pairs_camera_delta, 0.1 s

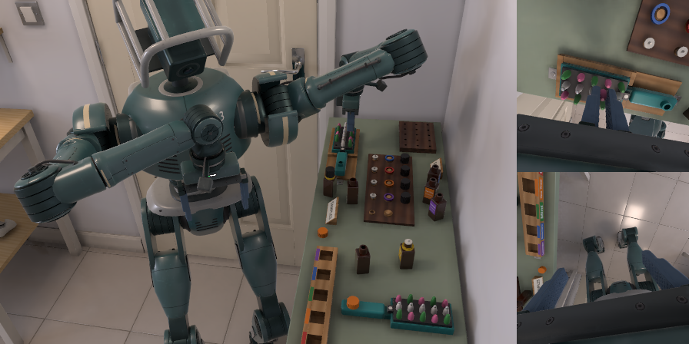R -87 76 1072, 7 79 61, -97 20 -14, 110. L 283 -142 1558, 8 78 63, -21 63 -75, 10. Base. Camera 952, -7 -79 -61

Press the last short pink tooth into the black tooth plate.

R: position x=+0 y=+0 z=+0 | L: position x=-35 y=+14 z=-12 rotation rx=+0.1 ry=-0.1 rz=+0.3 grip=-4 | base forward=+0 left=+0 turn_left=+0.0
